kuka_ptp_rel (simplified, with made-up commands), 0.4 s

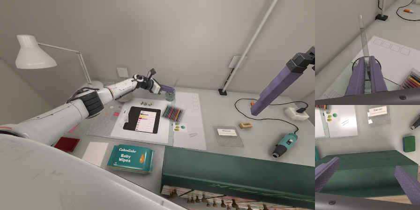R joints 123 47 -95 108 -63 101 -117, 390 -201 399, 0 0 -100, 0 -100 0, 128. L joints 57 23 -63 34 -55 38 -70, 734 153 92, 58 -64 -50, -68 -72 14, 11. Torso joints 396. Base. Head 21 49. Camera 143 28 612, 62 24 -75, 36 -93 0

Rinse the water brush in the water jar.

L: PTP_REL {A1 -0.26, A2 -0.35, A3 1.78, A4 -0.40, A5 -2.01, A6 0.91, A7 -16.04}
L: GRIP(8.8)
